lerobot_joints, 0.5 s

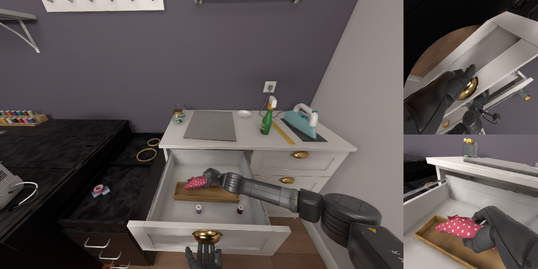R joints 74 25 -93 81 33 -32 89, 605 14 86, 5 50 -86, 99 7 9, 24, tips 17 28 125, 21 66 126, 4 68 126, -13 61 122, -28 67 110. L joints 30 13 -90 127 -47 -108 -108, 342 8 189, 98 1 22, -22 -1 98, 0, tips 64 -96 79, 23 -81 105, 5 -84 111, -14 -79 106, -23 -37 54. Torso joints 204. Base. Camera 155 3 681, 84 4 -55, 4 -100 -1
{"right_j1.pos": 74.3, "right_j2.pos": 24.8, "right_j3.pos": -93.1, "right_j4.pos": 80.8, "right_j5.pos": 33.0, "right_j6.pos": -31.8, "right_j7.pos": 89.1, "right_grip.pos": 25, "right_thumb_x.pos": 16.8, "right_thumb_y.pos": 27.9, "right_thumb_z.pos": 124.6, "right_index_x.pos": 21.1, "right_index_y.pos": 65.6, "right_index_z.pos": 125.7, "right_middle_x.pos": 3.8, "right_middle_y.pos": 67.9, "right_middle_z.pos": 125.6, "right_ring_x.pos": -12.8, "right_ring_y.pos": 61.4, "right_ring_z.pos": 122.0, "right_little_x.pos": -27.6, "right_little_y.pos": 67.5, "right_little_z.pos": 110.3, "left_j1.pos": 29.7, "left_j2.pos": 12.5, "left_j3.pos": -90.4, "left_j4.pos": 127.4, "left_j5.pos": -46.9, "left_j6.pos": -108.4, "left_j7.pos": -107.7, "left_grip.pos": 0, "left_thumb_x.pos": 64.2, "left_thumb_y.pos": -95.8, "left_thumb_z.pos": 79.4, "left_index_x.pos": 22.8, "left_index_y.pos": -81.4, "left_index_z.pos": 105.3, "left_middle_x.pos": 4.7, "left_middle_y.pos": -84.0, "left_middle_z.pos": 110.9, "left_ring_x.pos": -13.6, "left_ring_y.pos": -79.0, "left_ring_z.pos": 106.1, "left_little_x.pos": -23.3, "left_little_y.pos": -37.1, "left_little_z.pos": 54.4, "t1.pos": 203.9, "forward.pos": 0.0, "left.pos": 0.0, "turn_left.pos": 0.0}

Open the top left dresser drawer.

{"right_j1.pos": 71.6, "right_j2.pos": 23.6, "right_j3.pos": -91.8, "right_j4.pos": 81.0, "right_j5.pos": 24.3, "right_j6.pos": -36.2, "right_j7.pos": 91.5, "right_grip.pos": 22, "right_thumb_x.pos": 17.5, "right_thumb_y.pos": 30.1, "right_thumb_z.pos": 124.3, "right_index_x.pos": 21.1, "right_index_y.pos": 64.4, "right_index_z.pos": 125.4, "right_middle_x.pos": 3.8, "right_middle_y.pos": 66.6, "right_middle_z.pos": 125.6, "right_ring_x.pos": -12.8, "right_ring_y.pos": 61.2, "right_ring_z.pos": 121.9, "right_little_x.pos": -27.5, "right_little_y.pos": 67.4, "right_little_z.pos": 110.3, "left_j1.pos": 29.5, "left_j2.pos": 12.4, "left_j3.pos": -90.4, "left_j4.pos": 127.7, "left_j5.pos": -46.5, "left_j6.pos": -108.7, "left_j7.pos": -108.0, "left_grip.pos": 0, "left_thumb_x.pos": 63.8, "left_thumb_y.pos": -96.2, "left_thumb_z.pos": 79.5, "left_index_x.pos": 23.3, "left_index_y.pos": -80.9, "left_index_z.pos": 105.0, "left_middle_x.pos": 4.7, "left_middle_y.pos": -83.7, "left_middle_z.pos": 110.7, "left_ring_x.pos": -13.2, "left_ring_y.pos": -78.0, "left_ring_z.pos": 106.2, "left_little_x.pos": -23.3, "left_little_y.pos": -37.1, "left_little_z.pos": 54.4, "t1.pos": 203.9, "forward.pos": 0.0, "left.pos": 0.0, "turn_left.pos": 0.0}
